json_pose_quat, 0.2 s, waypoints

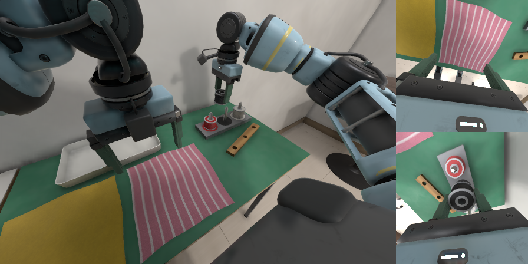R 591 -368 907, 0 2 -100, 99 -11 0, 53. L 429 -50 938, 0 0 -100, 0 -100 0, 110. Base. Camera 235 -44 1147, 64 -39 -67, -52 -85 0
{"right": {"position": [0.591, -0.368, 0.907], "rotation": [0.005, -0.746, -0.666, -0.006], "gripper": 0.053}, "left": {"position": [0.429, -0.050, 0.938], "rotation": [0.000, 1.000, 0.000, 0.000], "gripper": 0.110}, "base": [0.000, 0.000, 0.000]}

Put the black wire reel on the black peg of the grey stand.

{"right": {"position": [0.583, -0.393, 0.901], "rotation": [0.003, -0.717, -0.697, -0.006], "gripper": 0.042}}
